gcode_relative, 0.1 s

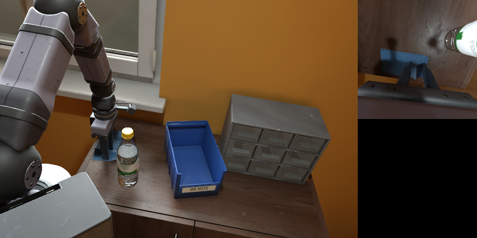R 332 -287 14, 0 0 -100, -73 68 0, 34. Camera -328 -14 738, 59 -52 -62, -59 -80 10

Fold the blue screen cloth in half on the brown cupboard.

G91 G1 X0.1 Y-0.1 Z2.0 A0.2 B0.2 C0.0 S31.1
